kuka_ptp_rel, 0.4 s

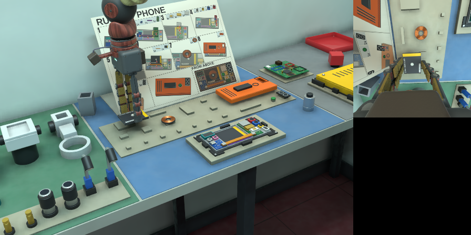R joints -47 62 8 58 0 51 131, 557 575 52, 0 0 -100, -99 -12 0, 56. Torso joints 256. Camera -375 778 545, 83 -29 -48, -36 -93 -6

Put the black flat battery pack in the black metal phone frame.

PTP_REL {A1 0.60, A2 -12.40, A3 6.73, A4 15.89, A5 0.81, A6 -9.87, A7 -1.23}
GRIP(54.3)
